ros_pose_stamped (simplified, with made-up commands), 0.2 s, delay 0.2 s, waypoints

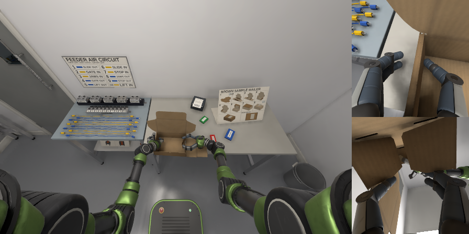R 535 -63 886, -1 99 -11, -99 0 14, 59, tips 0 -39 145, 12 36 146, -12 38 147. L 589 163 838, 73 14 -67, 8 -99 -13, 43, tips 0 37 145, 12 -23 147, -12 -24 147. Base. Head 0 52. Camera 107 -1 1736, 61 0 -79, 0 -100 0
right_pose: {position: {x: 0.5347, y: -0.0627, z: 0.8859}, orientation: {x: -0.491, y: 0.558, z: 0.507, w: 0.437}}
right_gripper: {position: 0.0585}
right_thumb: {thumb_x: 0.0000, thumb_y: -0.0388, thumb_z: 0.1451}
right_index: {index_x: 0.0115, index_y: 0.0359, index_z: 0.1459}
right_middle: {middle_x: -0.0115, middle_y: 0.0377, middle_z: 0.1465}
left_pose: {position: {x: 0.5886, y: 0.1628, z: 0.8376}, orientation: {x: -0.913, y: -0.008, z: -0.401, w: 0.075}}
left_gripper: {position: 0.0429}
left_thumb: {thumb_x: 0.0000, thumb_y: 0.0366, thumb_z: 0.1454}
left_index: {index_x: 0.0115, index_y: -0.0227, index_z: 0.1470}
left_middle: {middle_x: -0.0115, middle_y: -0.0241, middle_z: 0.1465}
base: {forward: 0.0000, left: 0.0000, turn_left: 0.000}
head: {pan: -0.001, tilt: 0.909}

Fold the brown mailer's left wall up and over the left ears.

right_pose: {position: {x: 0.5310, y: -0.0612, z: 0.8827}, orientation: {x: -0.491, y: 0.559, z: 0.509, w: 0.433}}
right_gripper: {position: 0.0589}
right_thumb: {thumb_x: 0.0000, thumb_y: -0.0372, thumb_z: 0.1447}
right_index: {index_x: 0.0115, index_y: 0.0382, index_z: 0.1461}
right_middle: {middle_x: -0.0115, middle_y: 0.0371, middle_z: 0.1467}
left_pose: {position: {x: 0.5886, y: 0.1629, z: 0.8372}, orientation: {x: -0.913, y: -0.013, z: -0.400, w: 0.077}}
left_gripper: {position: 0.0338}
left_thumb: {thumb_x: 0.0000, thumb_y: 0.0350, thumb_z: 0.1458}
left_index: {index_x: 0.0115, index_y: -0.0132, index_z: 0.1470}
left_middle: {middle_x: -0.0115, middle_y: -0.0162, middle_z: 0.1465}
base: {forward: -0.0001, left: -0.0001, turn_left: -0.001}
head: {pan: -0.003, tilt: 0.910}
